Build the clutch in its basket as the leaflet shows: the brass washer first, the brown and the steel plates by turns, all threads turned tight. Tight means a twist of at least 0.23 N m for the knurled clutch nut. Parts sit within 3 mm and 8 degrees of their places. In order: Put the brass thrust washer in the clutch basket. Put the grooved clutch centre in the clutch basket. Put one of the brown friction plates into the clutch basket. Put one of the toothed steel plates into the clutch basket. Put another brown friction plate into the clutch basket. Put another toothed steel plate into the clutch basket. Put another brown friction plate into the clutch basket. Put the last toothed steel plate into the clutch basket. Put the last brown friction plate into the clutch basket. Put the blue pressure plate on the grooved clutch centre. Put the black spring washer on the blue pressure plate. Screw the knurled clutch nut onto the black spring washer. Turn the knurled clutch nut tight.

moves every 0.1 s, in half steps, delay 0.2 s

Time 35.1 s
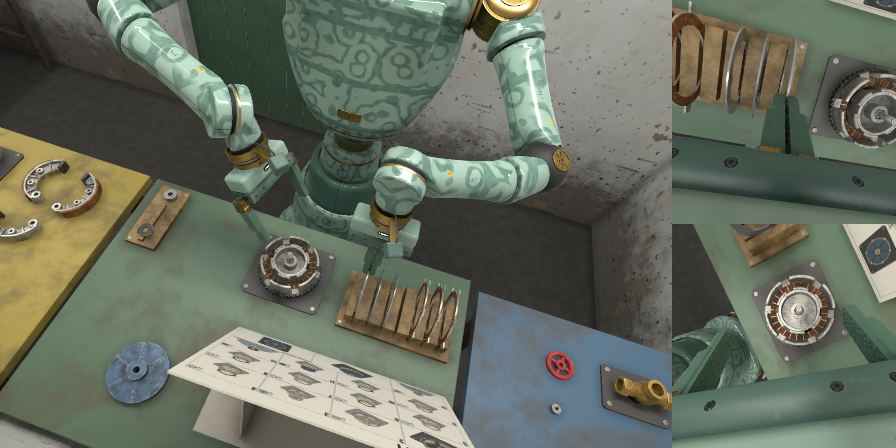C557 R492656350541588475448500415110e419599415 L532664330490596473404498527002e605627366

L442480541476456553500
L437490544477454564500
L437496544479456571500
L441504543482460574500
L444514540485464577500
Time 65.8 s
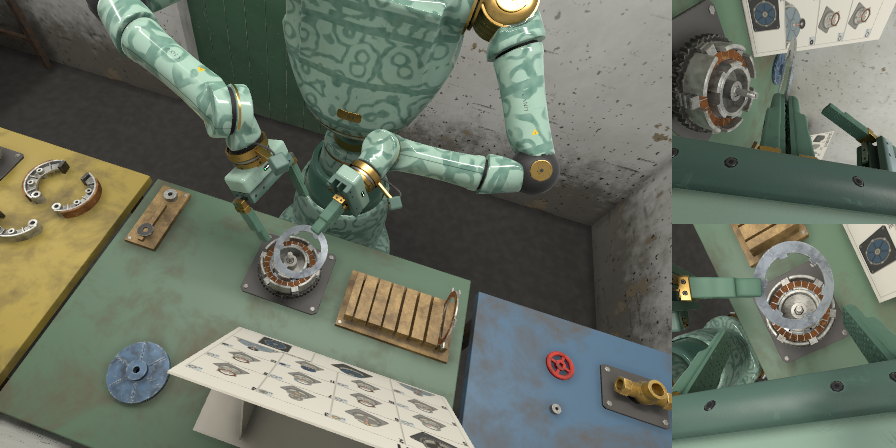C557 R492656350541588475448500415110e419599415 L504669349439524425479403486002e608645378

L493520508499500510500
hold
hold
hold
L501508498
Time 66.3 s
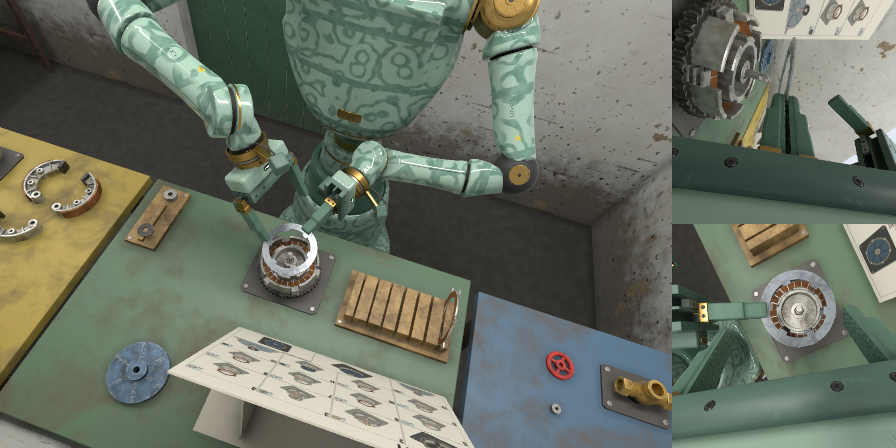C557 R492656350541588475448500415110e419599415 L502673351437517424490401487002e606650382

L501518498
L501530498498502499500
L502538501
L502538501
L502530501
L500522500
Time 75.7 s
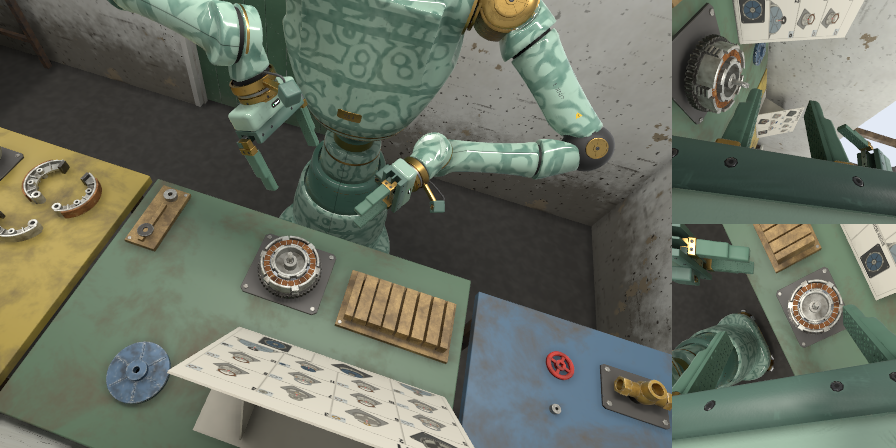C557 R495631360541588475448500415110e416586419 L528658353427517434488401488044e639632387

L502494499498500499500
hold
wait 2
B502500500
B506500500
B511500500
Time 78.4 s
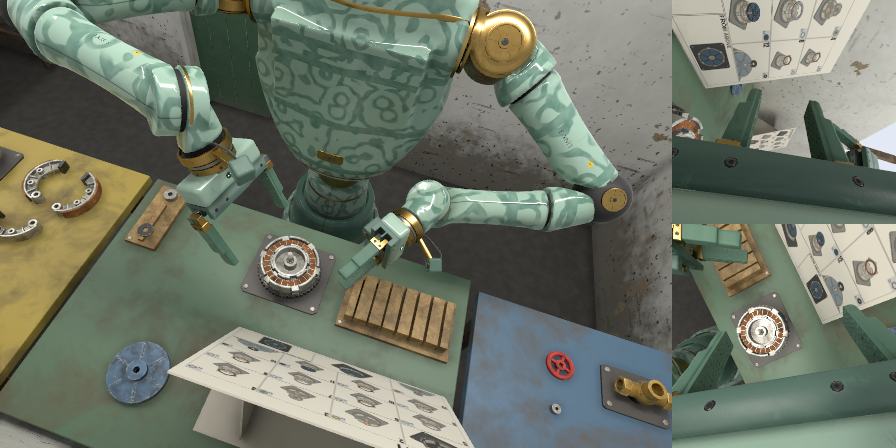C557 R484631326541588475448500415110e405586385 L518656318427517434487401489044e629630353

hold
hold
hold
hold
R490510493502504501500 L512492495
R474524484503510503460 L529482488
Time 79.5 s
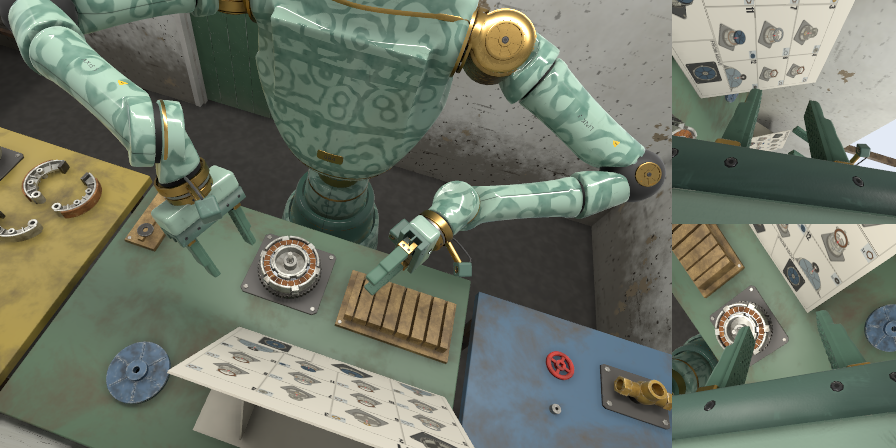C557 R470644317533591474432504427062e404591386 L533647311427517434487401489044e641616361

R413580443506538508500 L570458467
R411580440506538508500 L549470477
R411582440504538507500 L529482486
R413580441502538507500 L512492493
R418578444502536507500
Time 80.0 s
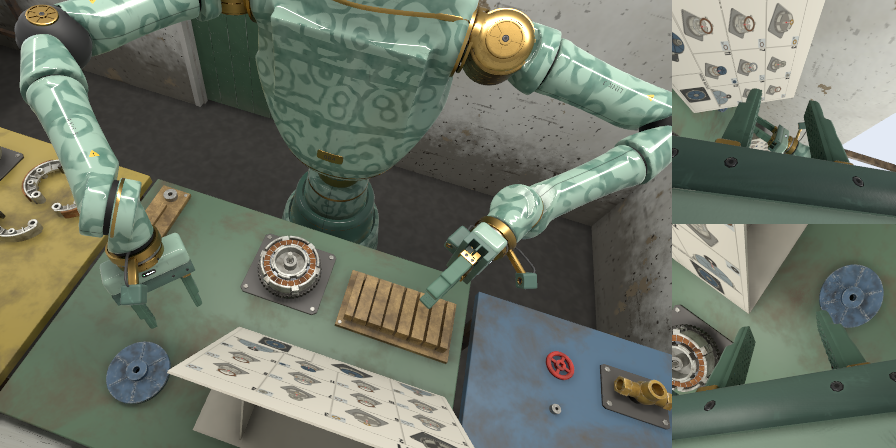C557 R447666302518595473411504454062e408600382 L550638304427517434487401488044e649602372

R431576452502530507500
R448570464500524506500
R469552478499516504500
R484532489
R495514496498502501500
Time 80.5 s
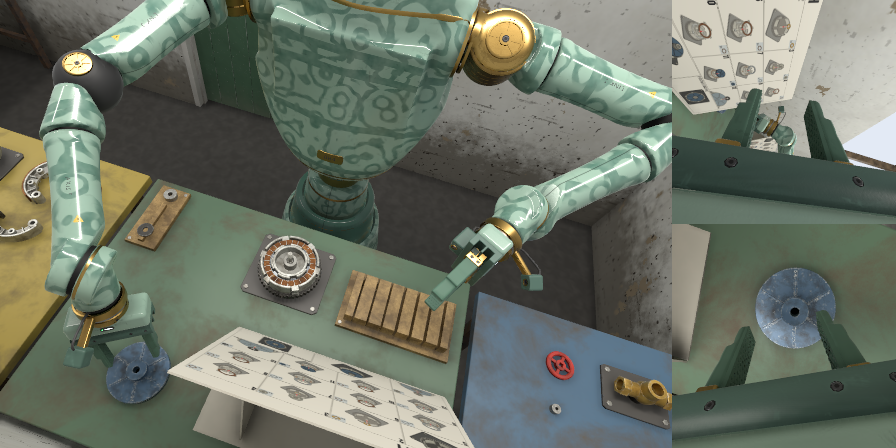C557 R431685291507596472403501478062e418611375 L550637303427517434487401488044e650602372

R498504499
R500500500
hold
hold
hold
R501508498
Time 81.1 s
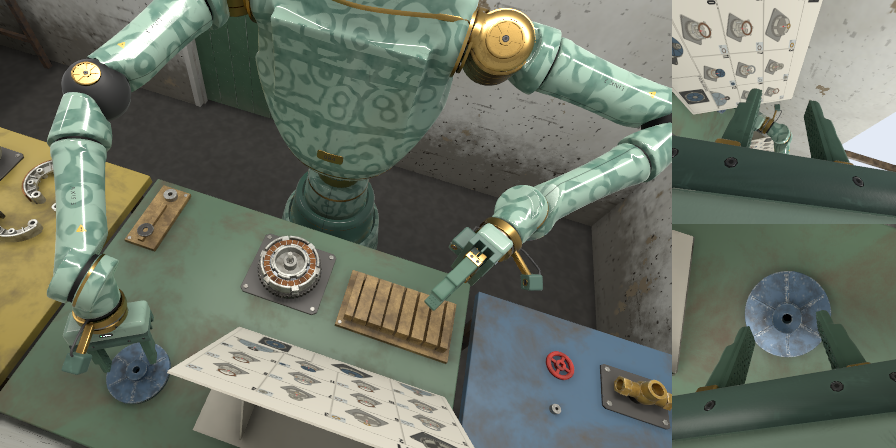C557 R430687290506596471402500478062e418613375 L550637303427517434487401489044e650602372

R499520496
R499538496
R499546496
R501540498
R500526500500500500469
R500512500
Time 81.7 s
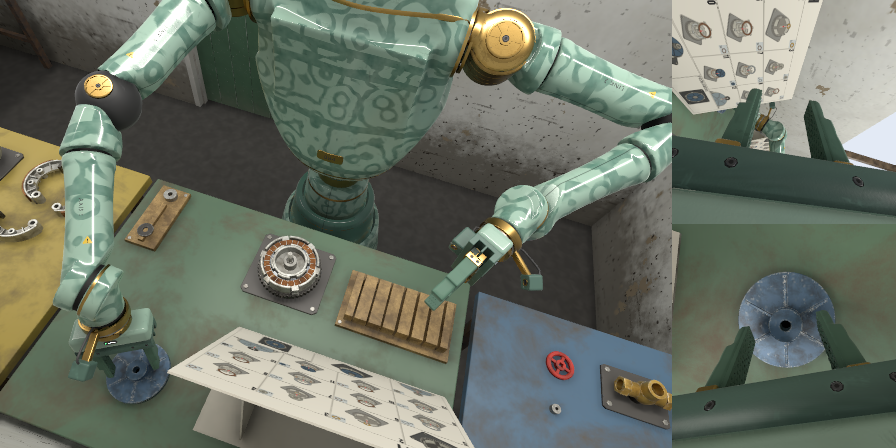C557 R430695289506596472402500478062e424619373 L550637303427517434487401488044e650602372

hold
hold
hold
R499488502499500502495
R499474502
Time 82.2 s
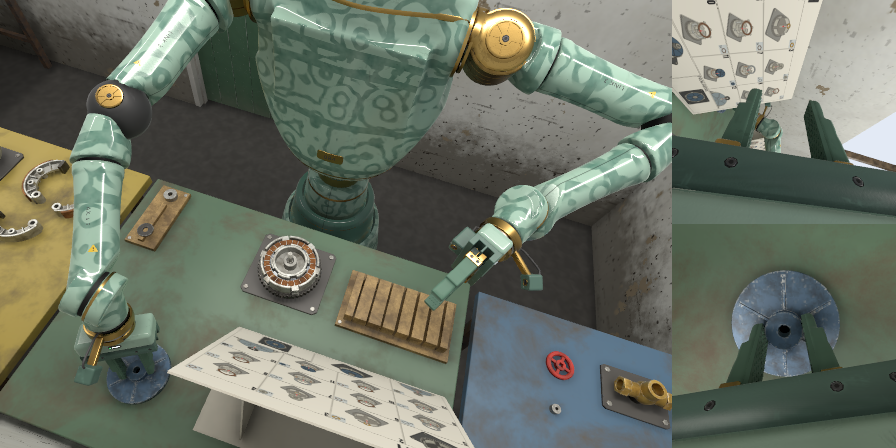C557 R430697289506596472402500478035e425620373 L550637303427517434487401489044e650602372

R505448504499494502500
R514426510503484503500 L501498502
R526412524507464506500
R542410540510442509500
R558412551513422512500
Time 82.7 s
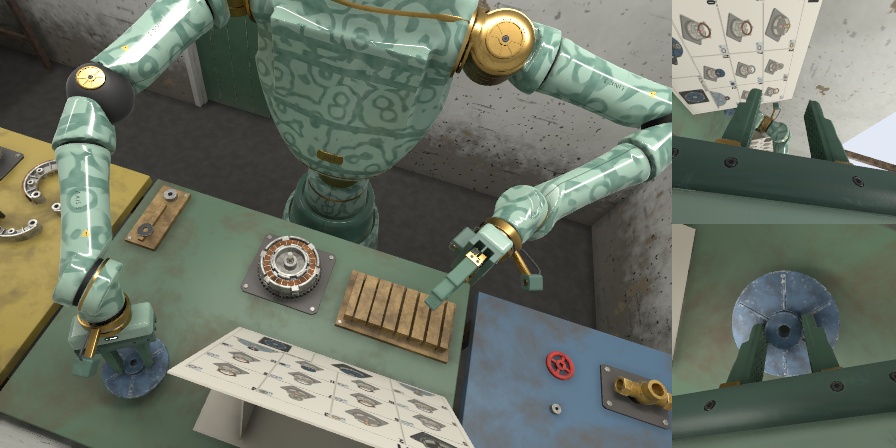C557 R433683291507596474406497466035e418610375 L550637303427517434487401489044e650602372

R570416560515410513500
R578432567514404508500
R585452571515402505500
R590474575514402502500
R595492580513402498500
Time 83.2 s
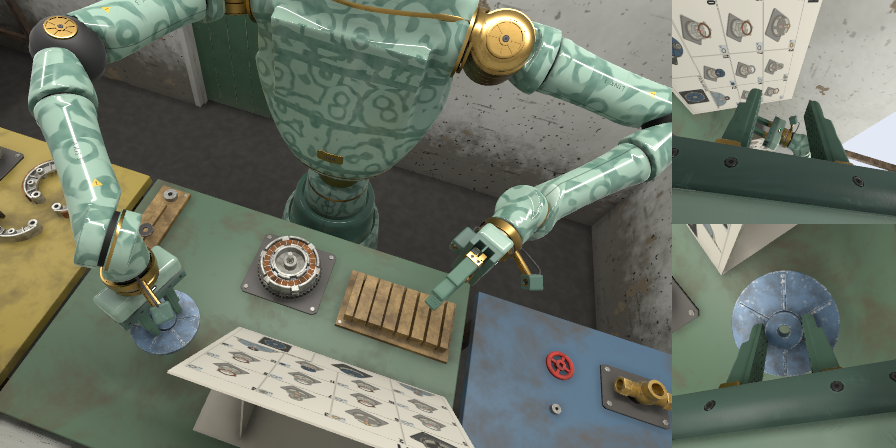C557 R451665307511599492459497409035e415595375 L550637303427517434487401489044e650602372

R598504584512402493500
R601510587512402489500
R600512584509404484500
R595514580510408482500
R580518568507424483500
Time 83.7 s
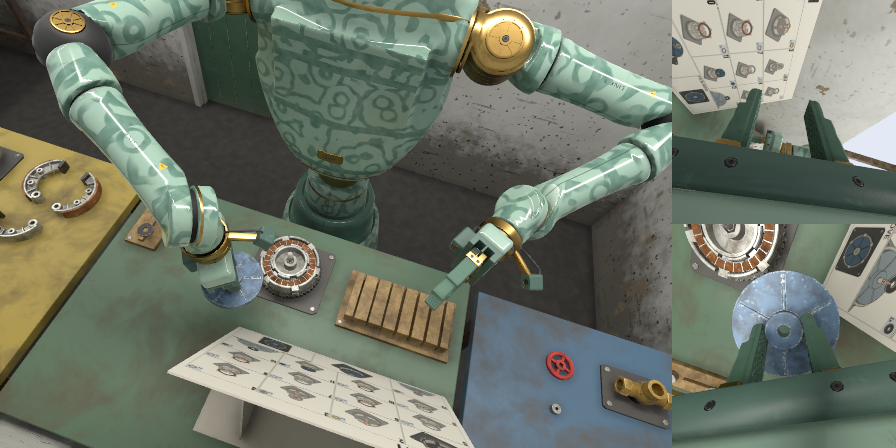C557 R476666328515598513545504411035e420593372 L550637303427517434487401489044e650602372

R562522552504442487500
R538522532503466490500
R518516518502482494500
R507508506
hold
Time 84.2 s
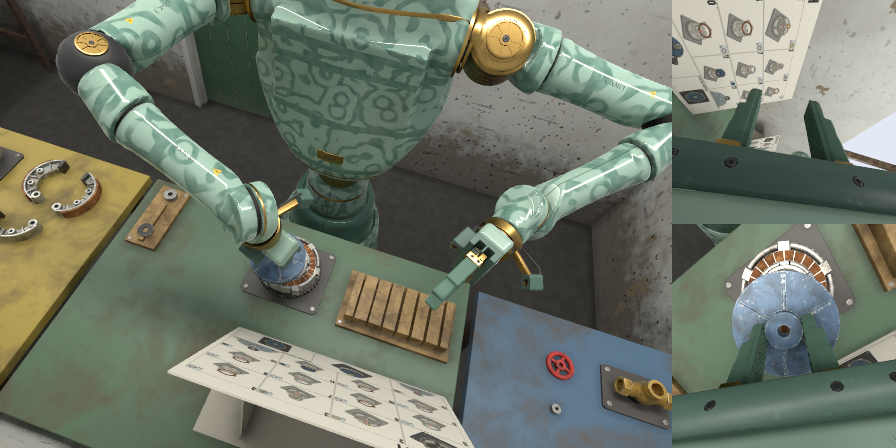C557 R490672339517596523580501440035e426597369 L550637303427517434487401488044e650602372

hold
hold
R506496508
R514498517
R523504521
R525510522
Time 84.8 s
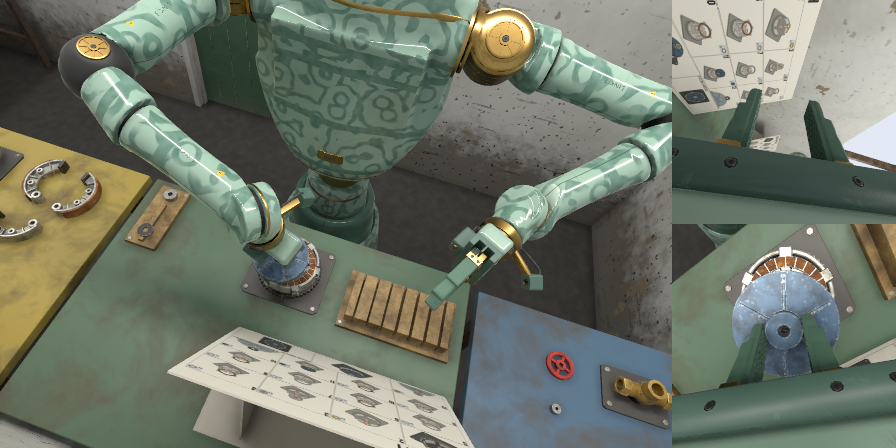C557 R492672341517596523580500440035e426598368 L550637303427517434487401489044e650602372

R518522518
R506532508
R499538502
R500538500
R502532501
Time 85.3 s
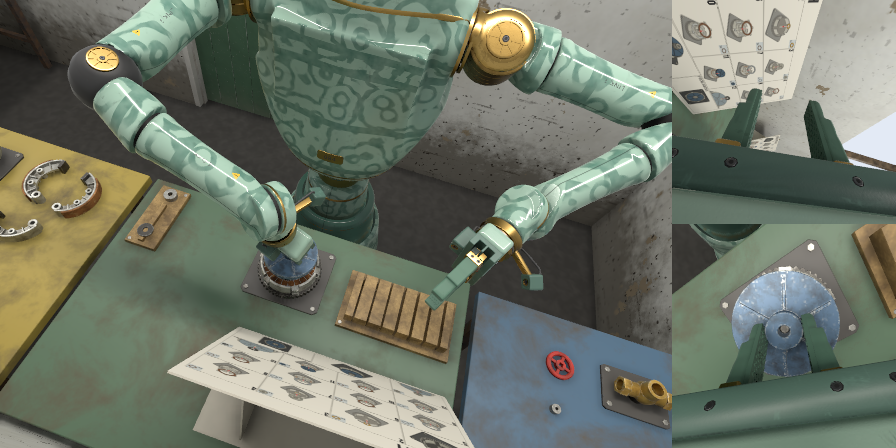C557 R495679344517596524580500440035e428602368 L550637303427517434487401488044e650602372

R500520500500500500500
R499508502
hold
hold
R500498500
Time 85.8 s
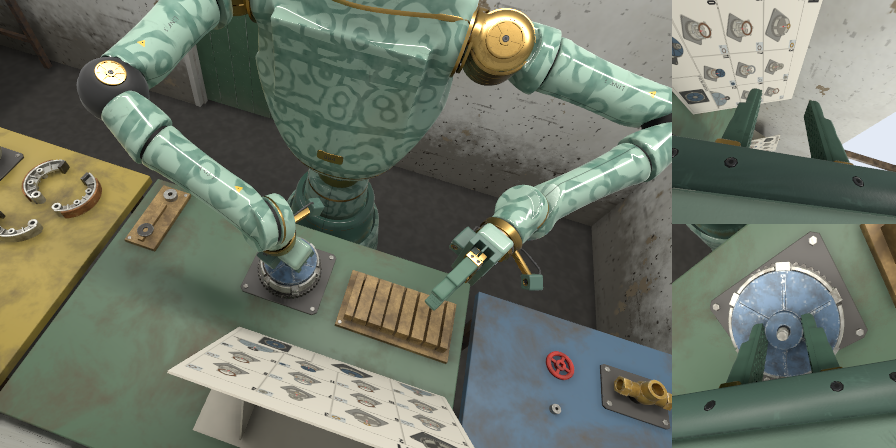C557 R495684344517596524580500440035e429606367 L550637303427517434487401489044e650602372

R500500500500500500517
hold
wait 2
R499496502
R499484502
R498470501
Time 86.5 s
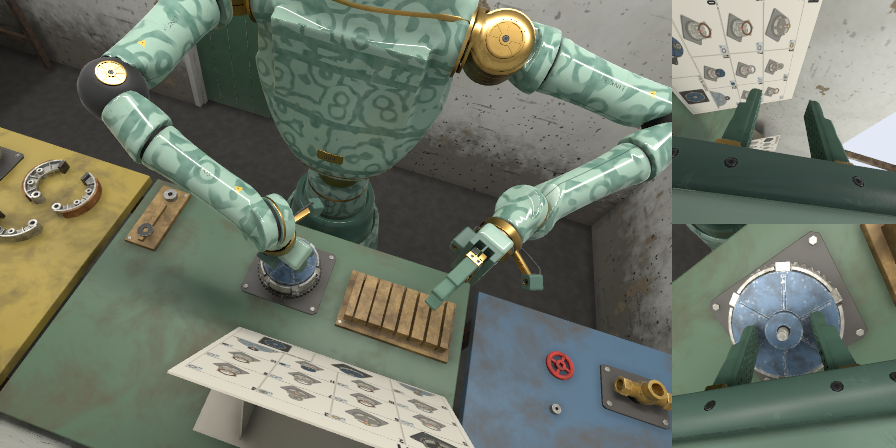C557 R495684344517596524580500440052e429605367 L550637303427517434487401489044e650602372

R486456504498498499500
R467448507498496501500
R435460516495492503500
R408482523491490503504
R385502528488488505500
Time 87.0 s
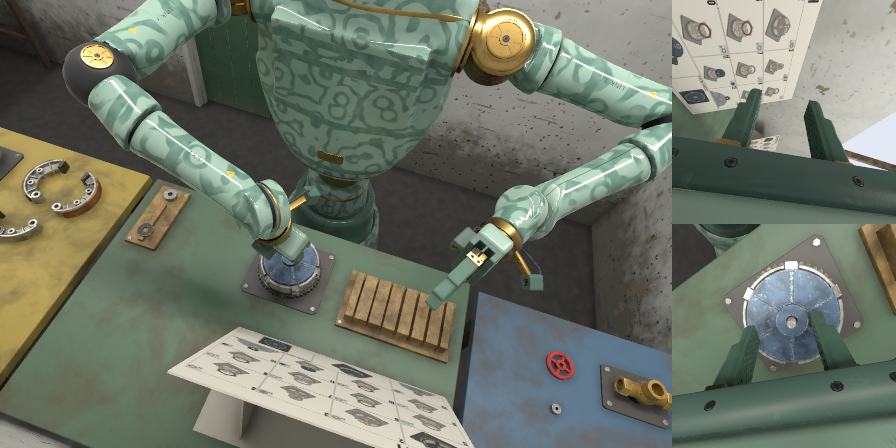C557 R491674345516596522582500442052e422598371 L550637303427517434487401489044e650602372

R372512531488484505500
R369514532488484507500
R369514532488484507500
R369516532489484507500
R367516531489484509500
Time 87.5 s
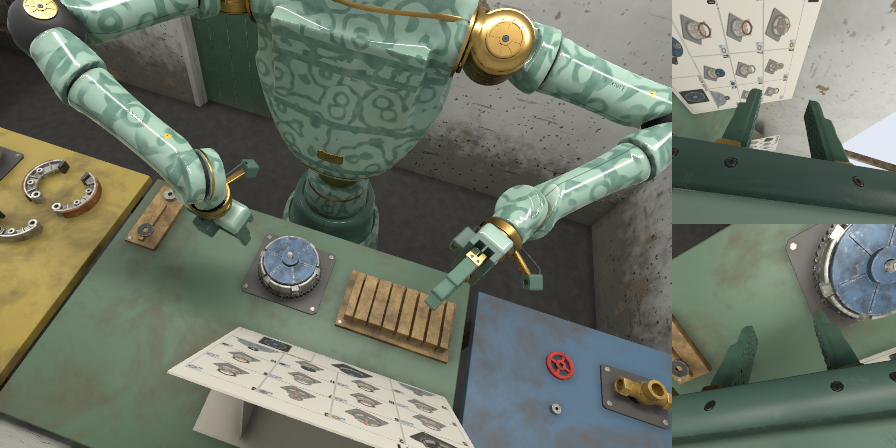C557 R459676353510599512588497453056e400593390 L550637303427517434487401489044e650602372

R370516530489484509500
R376518532489484509500
R394526525491488508500e468514578
R417532519494490507500e478520560
R446532513496494505500e491520531
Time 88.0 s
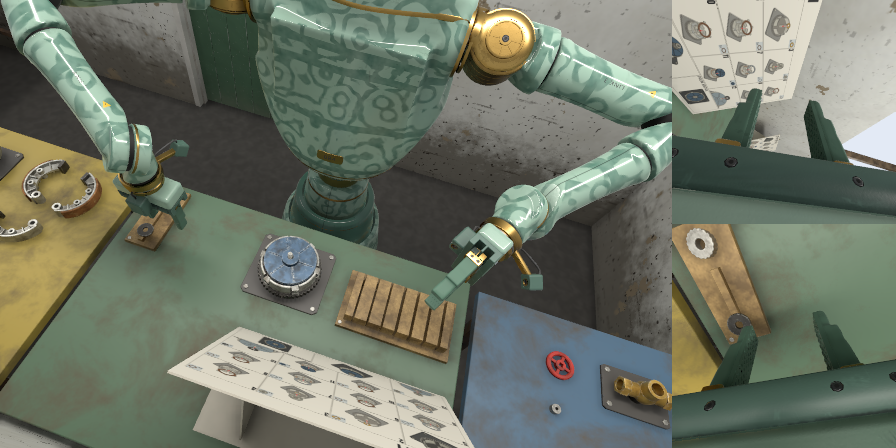C557 R426680361503600503594498466056e388593414 L550637303427517434487401489044e650602372

R473524507
R491512503499498502500
hold
hold
R500500500
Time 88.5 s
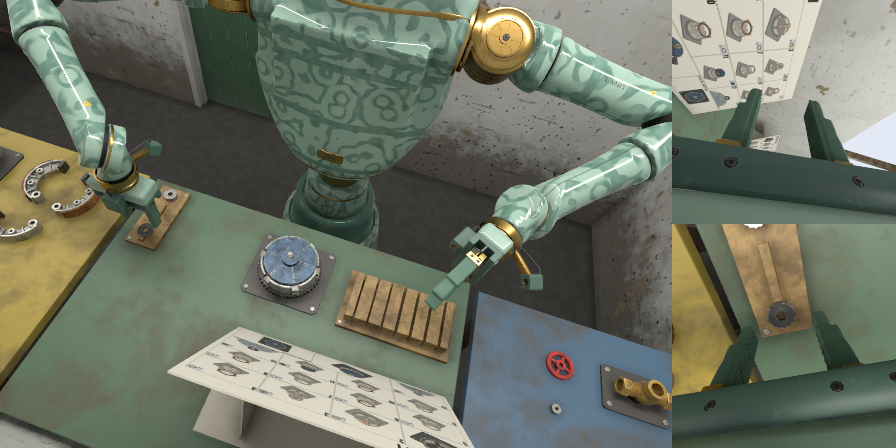C557 R417686363500600500595500470056e386596419 L550637303427517434487401489044e650602372

hold
hold
hold
R502500501
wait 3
R499506498
R497514497
R493526494
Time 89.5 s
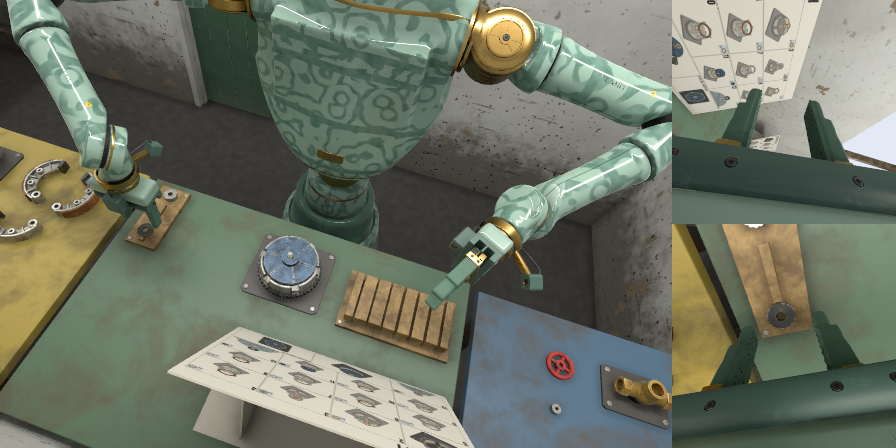C557 R417687363500600500595500470056e386596418 L550637303427517434487401489044e650602372

R492536493
R493542496
R497540497
R498530499
R500516500498500501473
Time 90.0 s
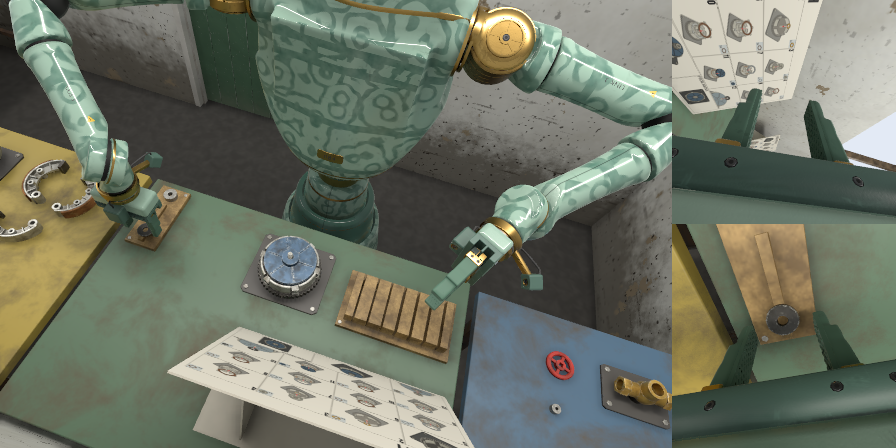C557 R415695361500600501595500470056e388601414 L550637303427517434487401488044e650602372

R500506500
hold
R499502502
R499500502
R499488502500500500495
R502472501
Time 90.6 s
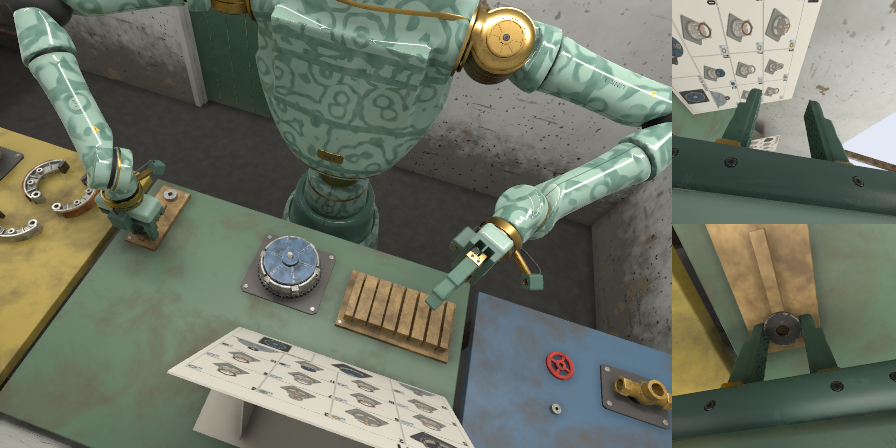C557 R415698361500600500595500470033e388602414 L550637303427517434487401489044e650602372

R513450498
R531438495502496501500
R562442487502492501500
R592456479500486500500
R616468474500484500500
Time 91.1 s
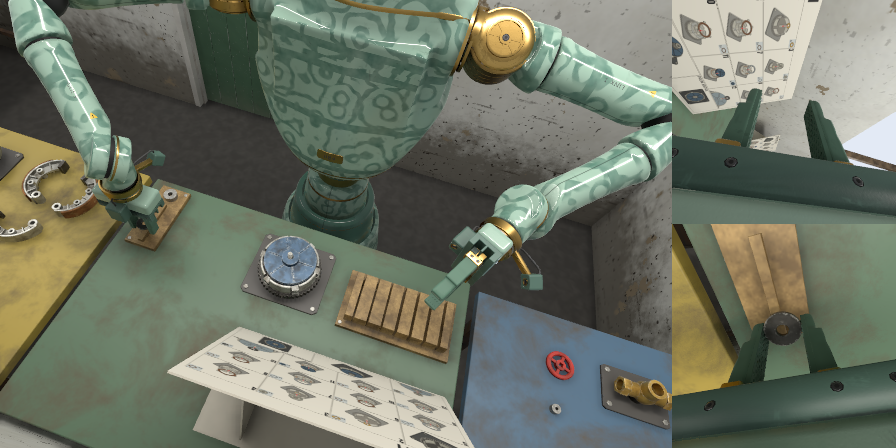C557 R420688360499600500596501472033e388597413 L550637303427517434487401489044e650602372

R628474471501482498500
R631476472501480498500e559490401
R633476473501480498500
R634476471501482498500
R632476470501482498500
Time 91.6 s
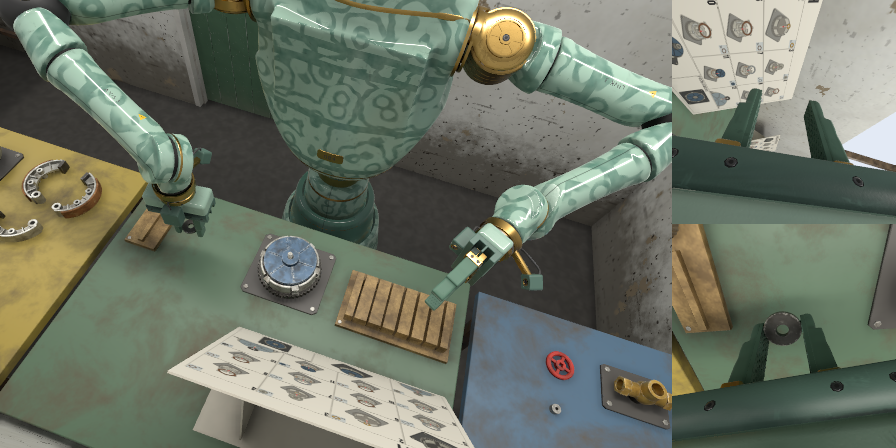C557 R451680353499600500599501487033e401594389 L550637303427517434487401488044e650602372

R629478472498480499500
R627480473498482499500
R609490476499484498500
R585500481499488498500
R552508488499492498500
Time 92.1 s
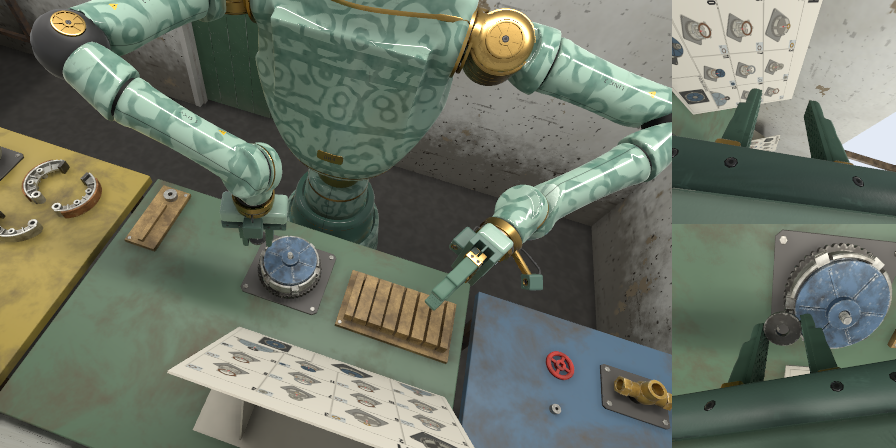C557 R485674346499600500600501504033e425593369 L550637303427517434487401488044e650602372

R525512493
R509508497
hold
hold
hold
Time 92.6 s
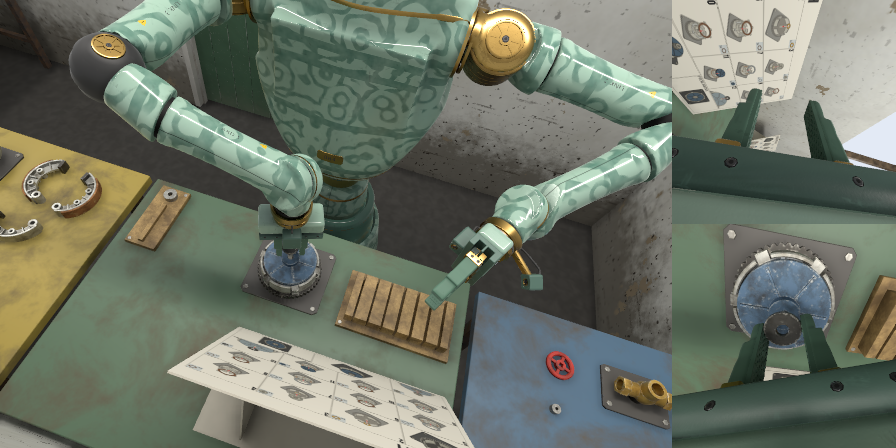C557 R495676343500600500600500509033e432595366 L550637303427517434487401489044e650602372

hold
hold
R498500501
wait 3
R500502500
R500506500
R499512502
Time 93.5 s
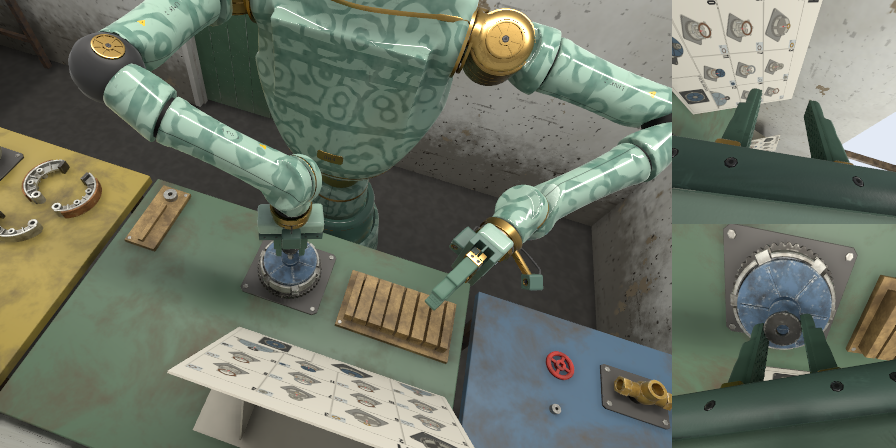C557 R495677343500600500600500509033e431595366 L550637303427517434487401489044e650602372

R501518502
R501520502
R501520502
R499514502
R499510502
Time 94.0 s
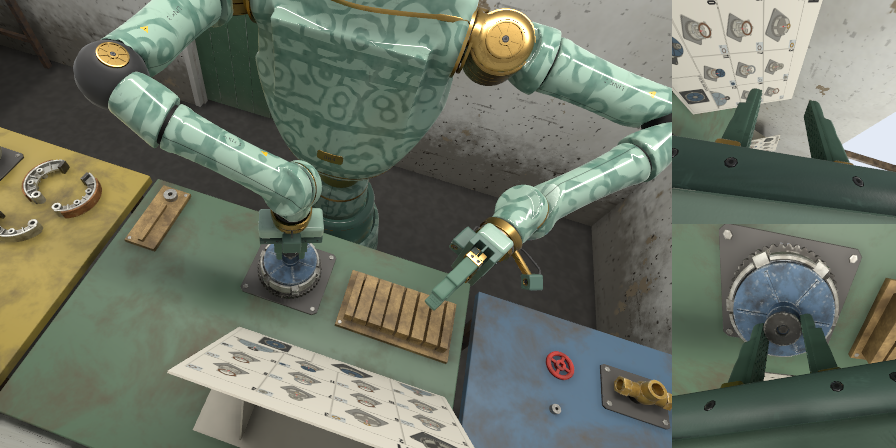C557 R495681343500600500600500509033e432598366 L550637303427517434487401489044e650602372

hold
hold
hold
R500500500
R500496500
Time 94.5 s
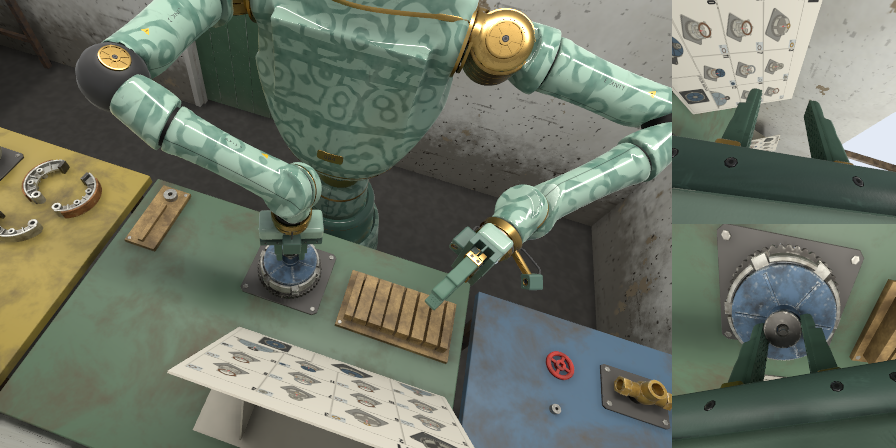C557 R495682344500600500600500509033e432599366 L550637303427517434487401489044e650602372

R501494496
R500496494
hold
R500502500
R500504500
